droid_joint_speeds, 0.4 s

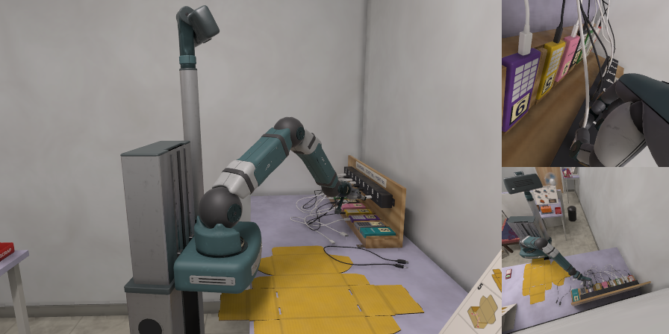R joints -54 53 84 -31 -78, 541 616 147, 91 25 -34, -27 96 0, 0, tips 18 36 107, 19 52 108, 7 44 74. Torso joints 590. Base. Camera 264 -845 580, -14 97 -20, 99 14 -3

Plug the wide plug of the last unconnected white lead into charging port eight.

[0.05, 0.08, -0.16, 0.08, 0.00, 1.00, 0.001, 0.014, -0.009, 0.003, -0.012, -0.007, 0.000, 0.000, -0.005, 0.000, 0.000, 0.000, 0.003]
